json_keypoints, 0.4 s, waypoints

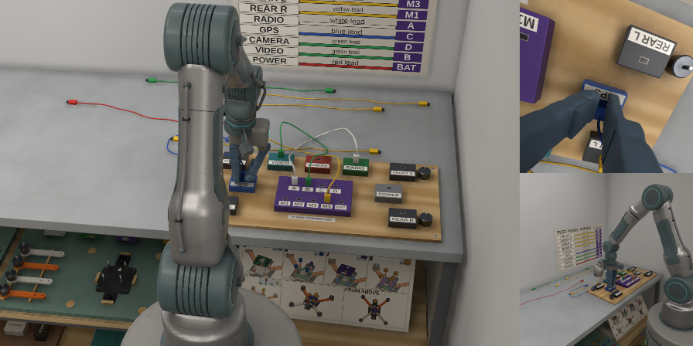R 423 -154 822, 1 5 -100, 34 94 5, 11. Base. Camera -881 94 1964, 74 -17 -65, -24 -97 -3
{"arm": {"points": [421.8, -160.4, 941.7, 417.8, -168.7, 821.1, 428.3, -139.9, 822.7]}, "base": [0.0, 0.0, 0.000]}

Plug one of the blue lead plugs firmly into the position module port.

{"arm": {"points": [423.2, -158.8, 939.6, 419.0, -162.9, 819.3, 425.8, -144.1, 820.1]}, "base": [0.1, 0.0, 0.000]}
